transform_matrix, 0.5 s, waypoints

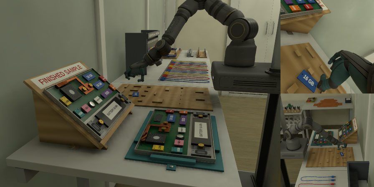R 550 81 837, 20 4 -98, 96 20 21, 23, tips 14 15 91, 13 64 91, 6 36 63. Base. Camera 254 1166 1124, 22 -93 -30, -97 -23 -1
matrix: -0.208 0.957 0.204 0.550 0.978 0.204 0.038 0.081 -0.005 0.208 -0.978 0.837; gripper: 0.023; thumb: 0.014 0.015 0.091; index: 0.013 0.064 0.091; middle: 0.006 0.036 0.063
base: 0.000 0.000 0.000

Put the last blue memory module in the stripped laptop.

matrix: -0.011 1.000 0.000 0.540 1.000 0.011 0.004 0.079 0.004 0.000 -1.000 0.766
